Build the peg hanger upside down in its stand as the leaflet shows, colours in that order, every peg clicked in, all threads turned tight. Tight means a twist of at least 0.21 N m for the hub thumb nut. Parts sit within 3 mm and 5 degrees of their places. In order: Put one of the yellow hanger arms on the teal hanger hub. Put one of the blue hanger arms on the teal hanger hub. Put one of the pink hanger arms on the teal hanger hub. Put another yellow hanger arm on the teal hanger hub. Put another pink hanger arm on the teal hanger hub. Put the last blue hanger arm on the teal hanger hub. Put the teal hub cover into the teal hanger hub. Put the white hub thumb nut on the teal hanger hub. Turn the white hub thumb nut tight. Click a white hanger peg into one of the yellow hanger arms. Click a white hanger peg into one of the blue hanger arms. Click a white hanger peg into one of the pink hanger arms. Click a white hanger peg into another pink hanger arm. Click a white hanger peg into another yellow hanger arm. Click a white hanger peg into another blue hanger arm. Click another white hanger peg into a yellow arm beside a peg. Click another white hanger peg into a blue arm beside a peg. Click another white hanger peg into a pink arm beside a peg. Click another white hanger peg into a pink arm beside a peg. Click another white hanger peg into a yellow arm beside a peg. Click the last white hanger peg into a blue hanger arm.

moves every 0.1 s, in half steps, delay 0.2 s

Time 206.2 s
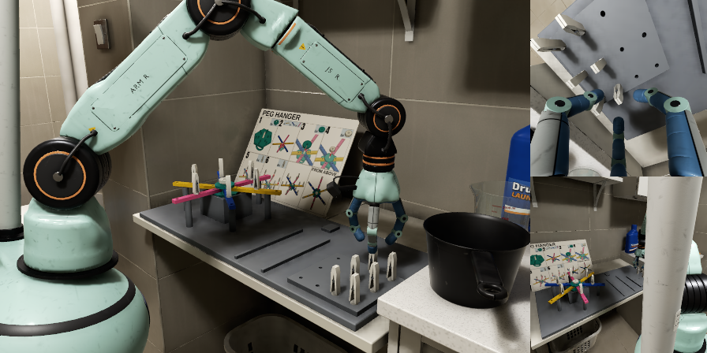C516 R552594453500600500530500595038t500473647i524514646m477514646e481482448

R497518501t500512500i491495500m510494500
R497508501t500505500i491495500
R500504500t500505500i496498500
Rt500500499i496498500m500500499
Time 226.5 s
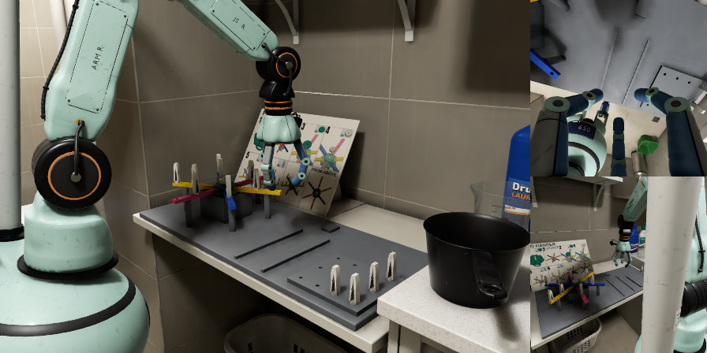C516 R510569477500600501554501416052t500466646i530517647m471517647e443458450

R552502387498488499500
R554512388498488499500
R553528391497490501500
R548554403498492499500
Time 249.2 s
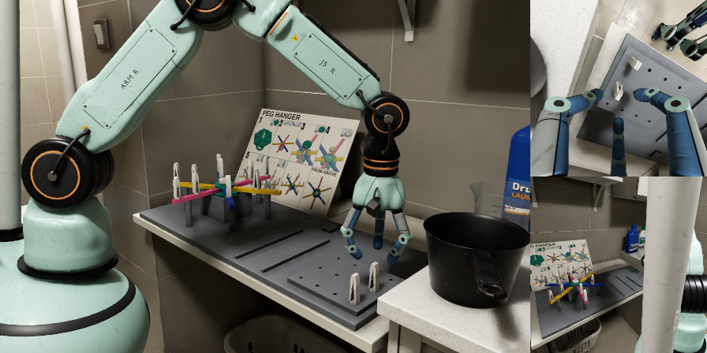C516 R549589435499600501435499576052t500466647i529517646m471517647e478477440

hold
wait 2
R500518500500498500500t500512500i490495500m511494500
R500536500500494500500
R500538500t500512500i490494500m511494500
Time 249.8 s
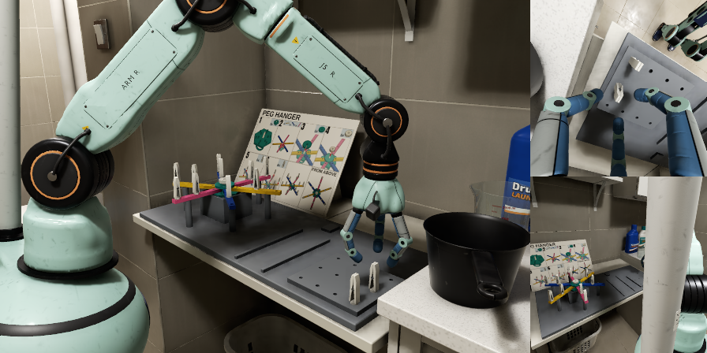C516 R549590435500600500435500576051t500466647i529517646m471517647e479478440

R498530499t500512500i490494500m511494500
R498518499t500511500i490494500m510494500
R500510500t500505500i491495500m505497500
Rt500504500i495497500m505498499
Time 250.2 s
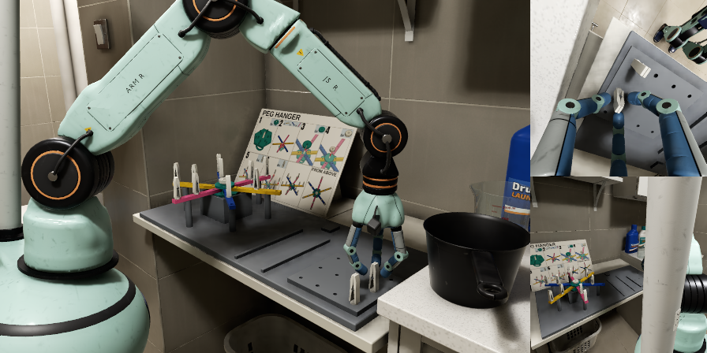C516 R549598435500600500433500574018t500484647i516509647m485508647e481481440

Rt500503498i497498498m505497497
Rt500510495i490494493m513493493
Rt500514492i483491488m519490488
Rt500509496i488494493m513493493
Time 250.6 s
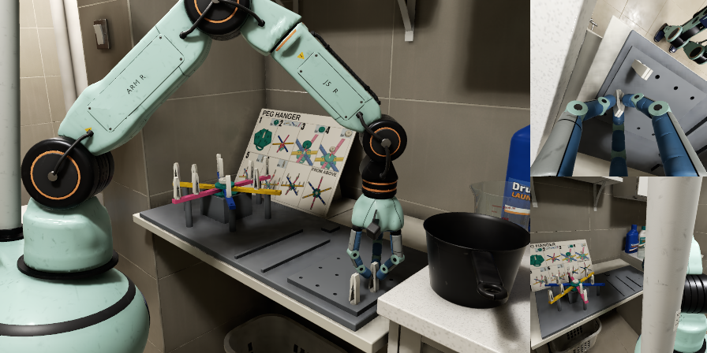C516 R549598435500600500433500574011t500487647i513507647m488507647e482481440

R500490500t500509496i487494493m514493492
R499480502
R494468515500498500500t500509495
R486456531500496500500
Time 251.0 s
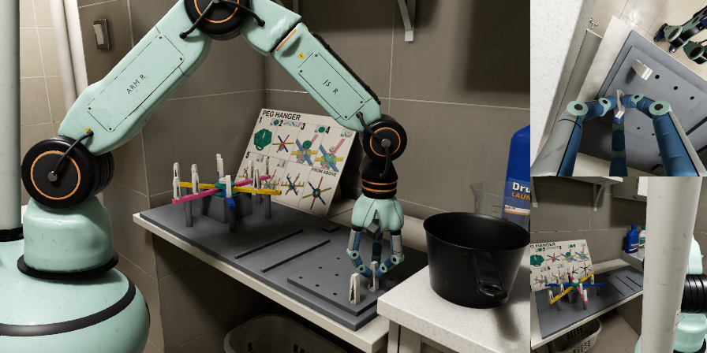C516 R549597435500600500433500574009t500489646i512506646m489506646e481480441

R474428561500492500500
R463400589500486500500
R451398610499484502500t500510495i486493492m515492491
R446410625499482502500t500511494i484492490m517491489
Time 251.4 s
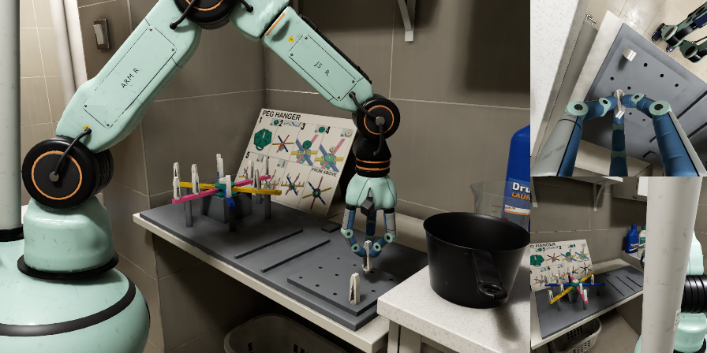C516 R545584445500600500429500571009t500489645i512506646m489506646e470471445

R444442631500480500500t500513493i482491489m519490488
R443472632502482501500i481491488m520490487
R443492632501482503500
R443498632501480503500t500513493
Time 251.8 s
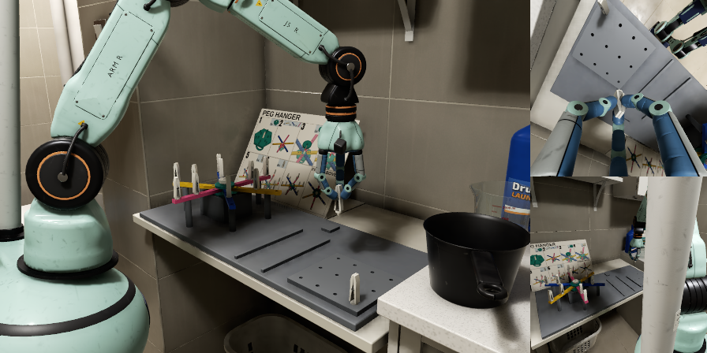C516 R533568472501600499421501561008t500489645i512506646m489506646e457465453

R443500632502480501500
R443500632502482501500
R443500632502482501500
R444502631501482503500
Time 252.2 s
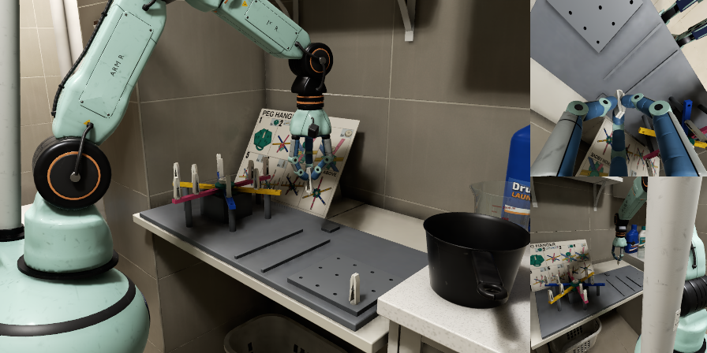C516 R521567500501600499413501549008t500489645i512506646m489506646e454466462

R450504618501484503500
R456506603502484501500
R469518574502488501500
R479532546502494501500
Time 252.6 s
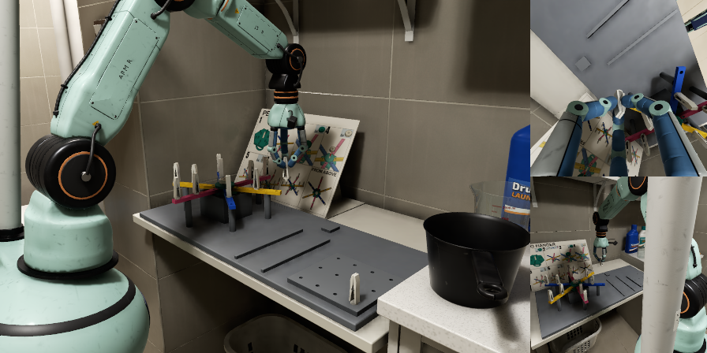C516 R509568526500600499407500538008t500489645i512506646m489506646e453470472

R492530521t500511495i484493491m518492490
R498520506t500508496i487495493m515494492
R500510500
hold
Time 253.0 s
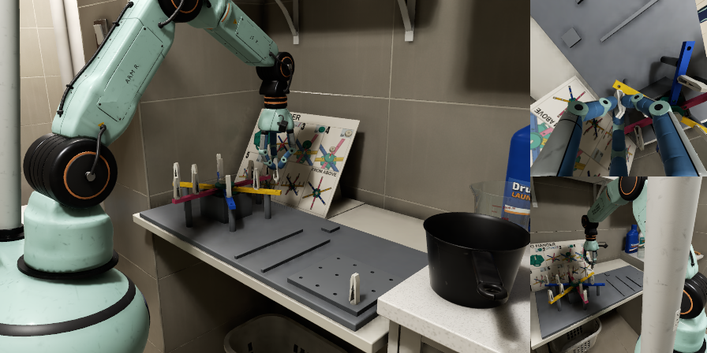C516 R506573535500600499406500534008t500489646i512507646m489506646e454473477

hold
hold
hold
R501508498502502501500
R503516497504504501500
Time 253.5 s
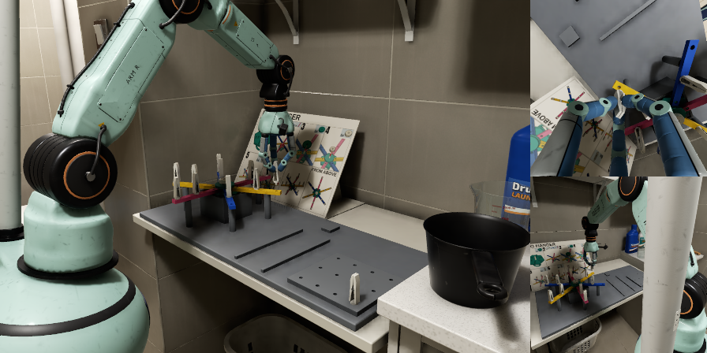C516 R506574535500600500406500534009t500489646i512507646m489507646e454473477

R503516499
R500512500
R497510501
R499510502
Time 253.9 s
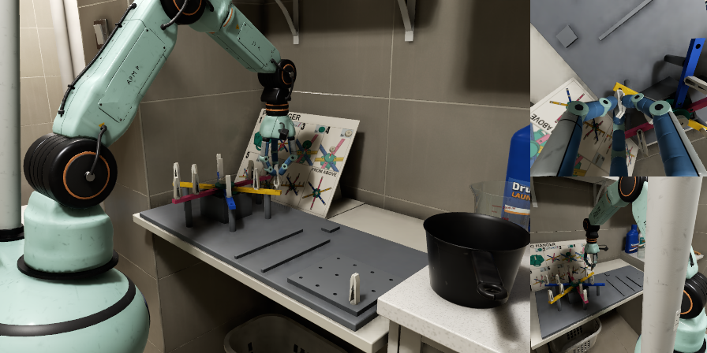C516 R506577535499600501406499535009t500489646i512507646m489507646e455474477

R499510502
R500512500
Rt501509495i485495492m516493490
Rt501510495i483493491m518491489
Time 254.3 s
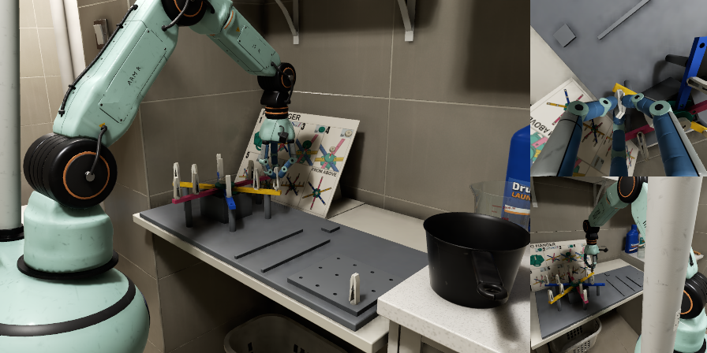C516 R506579535499600502406499535008t500490645i512507646m489507646e456474478

Rt501512494i481492489m520490487
Rt501512493i480492488m521490486
Rt501512493
R500510500t501512494
R500514500
R500516500t501511494i481492489m521490487
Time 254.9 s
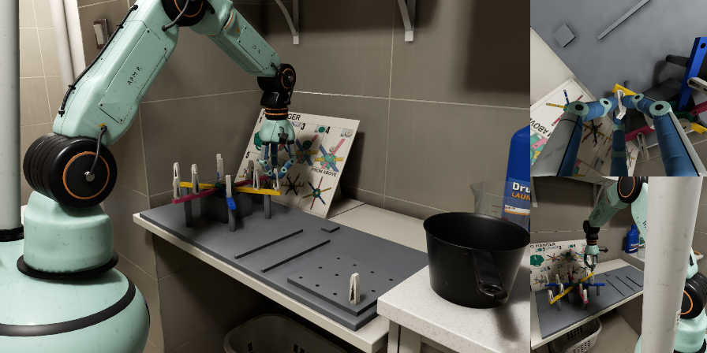C516 R506579535499600502406499535008t500491645i511507645m490507646e456474478

R500516500
R500516500
hold
R500504500
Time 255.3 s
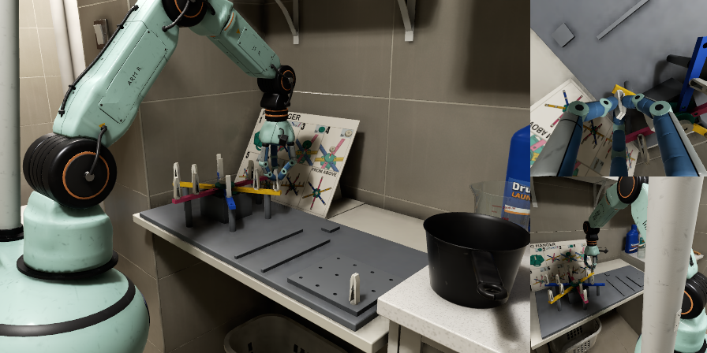C516 R506581535499600502406499535008t500491645i511507645m489507646e456475478

R500502500
R500502500
hold
hold
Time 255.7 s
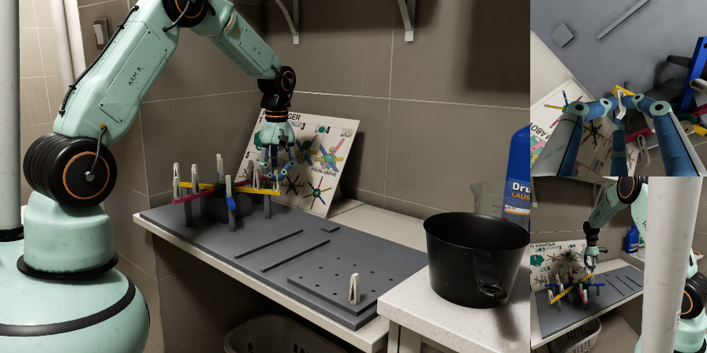C516 R506580535499600502406499535008t500490645i511507645m489507646e456475478

Rt500506497i490496495m512495494
R500500500t500500499i499500500m501500500
Rt500498500i502501500m498501500
R499500502t500496500i503502500m497502500
R499492502t500488501i509505500m491505500
R500482500t500478501i519511500m481511500
R501470496t500481501i516509500m484509500
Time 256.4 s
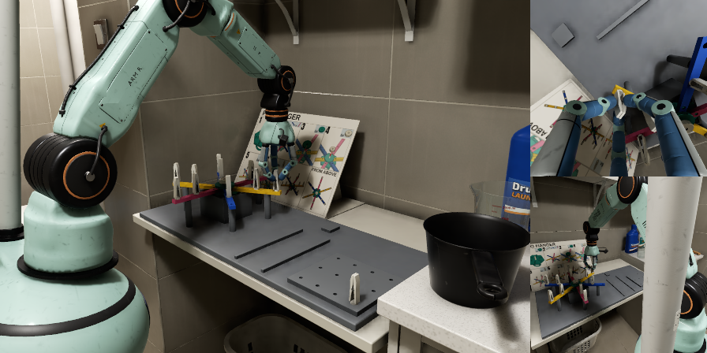C516 R506580535499600501406499535017t500485645i515509646m486509646e456475478

R503462491500502500500i509505500m490506500
R508460473500504500500
R516464450500506500500m499500500
R524478424500510500500
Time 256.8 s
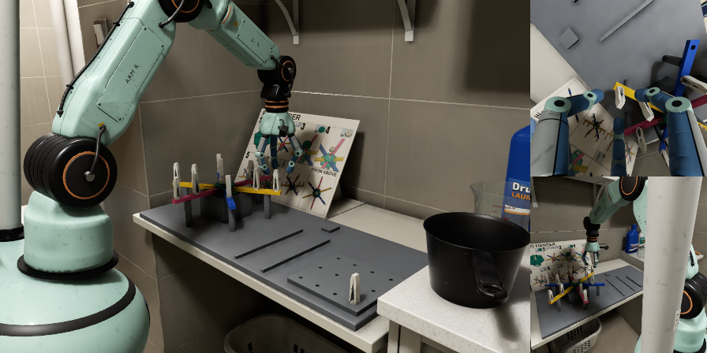C516 R507572532499600502407499537052t500466646i530517646m471517646e454471474

R529492402498512499500i500500501
R532498388498514499500
R533500380498516499500
R535500376497516501500
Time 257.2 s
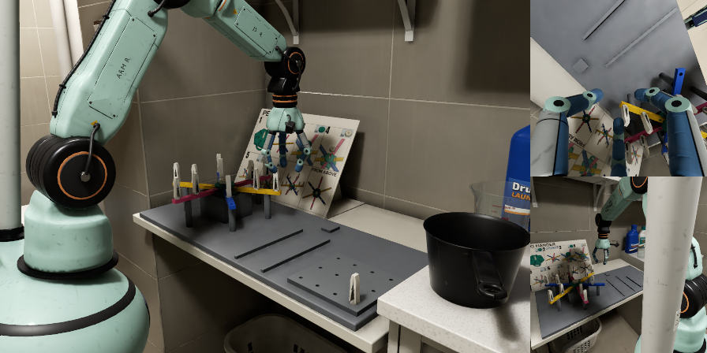C516 R513569513500600502410499545052t500466646i530517647m471517646e452466464

R536500379497514501500
R536500379498514499500
R536500379498516499500
R536500379498516499500
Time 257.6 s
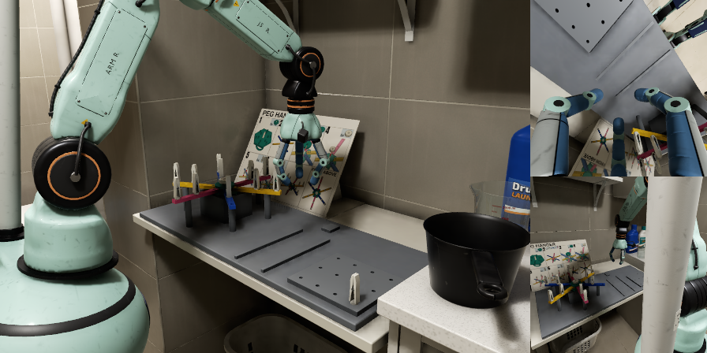C516 R520569486500600502416499554052t500466646i530517647m471517646e452463455

R537500377498516499500
R536500379496516499500
R535502381496514499500
R536512379498514499500
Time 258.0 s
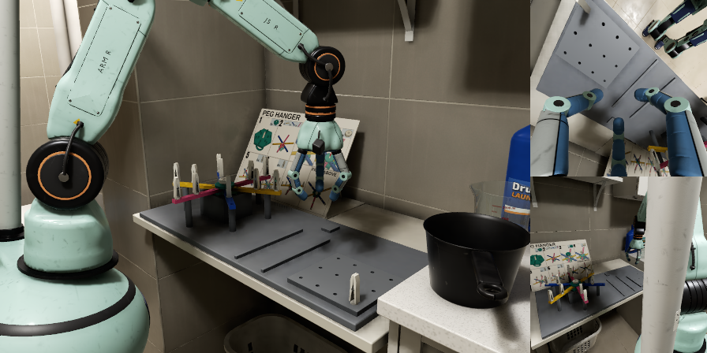C516 R528569459500600501423499564052t500466646i530517647m471517646e454462448

R535526383497514501500
R532552395497514501500
R527574414498512499500
R519574441496508499500
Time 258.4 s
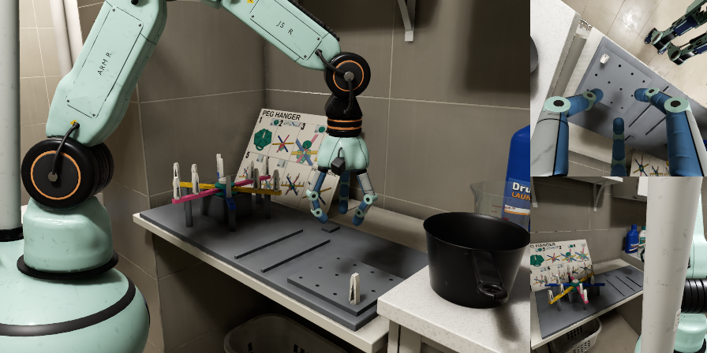C516 R535575434499600501431499572052t500466646i530517647m470517646e463466441

R511564466496504499500
R504546484
R501526496
R500512500
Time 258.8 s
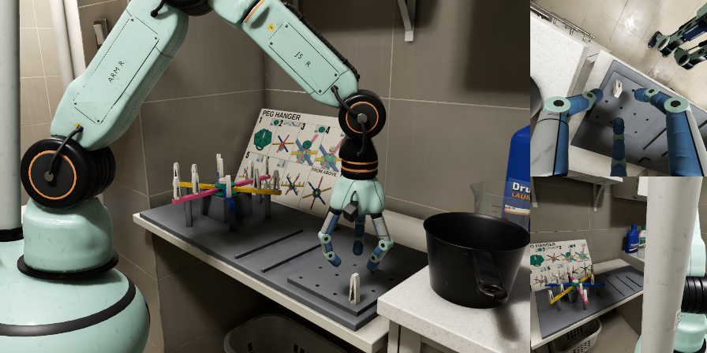C516 R538589425499600500433500575052t500466646i530517647m470517646e471471437

hold
hold
hold
hold
R500518500t500511500i489493500m510494500
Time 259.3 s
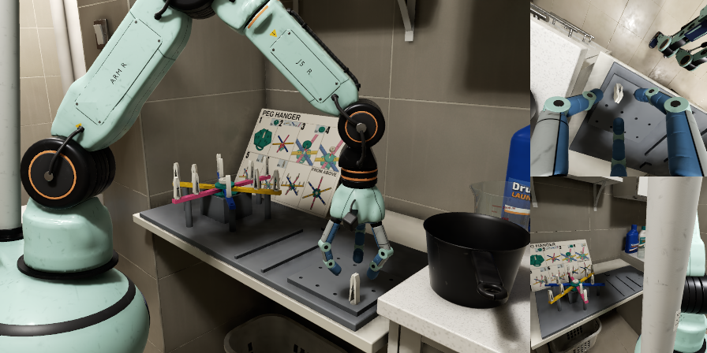C516 R538590425500600500433500575052t500466646i530517647m470517646e472472437

R499534502500498500500t500512500
R499538502t500512500i489493499m510494500
R500530500t500512500i488493499m511494500
R500518500t500511500i490494500m511494500
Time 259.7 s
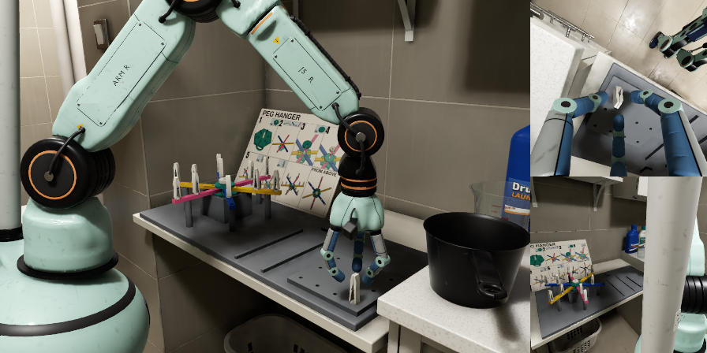C516 R538596425500600500433500574031t500477646i520511647m479512647e475474437

R500508500t500503499i496498498m504498498
Rt500508496i489494494m511494494
Rt500503499i495498498m504497498
Rt500509497i488494495m512493495
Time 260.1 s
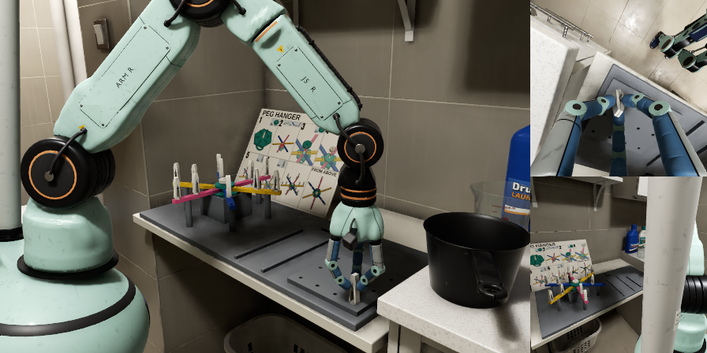C516 R537598425500600500433500574013t500486646i512507645m487507645e476475437

R500500500t500514494i482490490m518490490
Rt500515492i480489487m521489487
R500490500
R499480504
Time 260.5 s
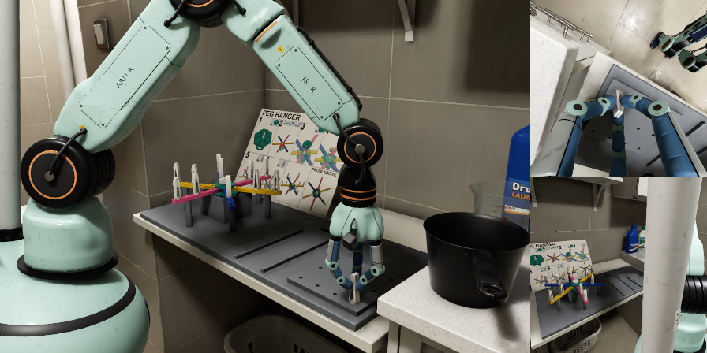C516 R538598425500600500433500574009t500488646i511506646m488506646e476475437

R491468512500502500500
R482458525500504500500
R464430551500510500500
R447404574500514500500
